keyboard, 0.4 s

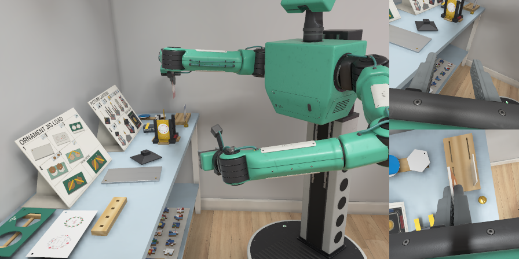R -144 364 1898, 5 83 55, 99 1 -12, 2. L 25 406 937, -27 20 94, 96 -1 28, 47. Base. Camera 637, -2 33 94, 100 5 0

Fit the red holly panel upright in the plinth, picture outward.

R> a2 r28 s87 x1
